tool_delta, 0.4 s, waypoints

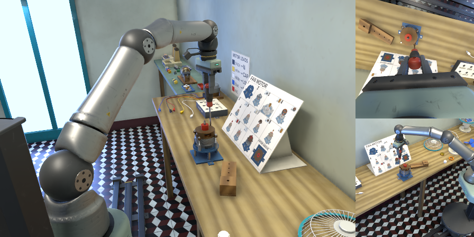R 101 333 1105, 0 100 -1, -46 0 89, 29. Base. Camera 610, -2 38 93, 100 7 0

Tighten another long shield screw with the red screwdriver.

R497501502499500586491 B500500500
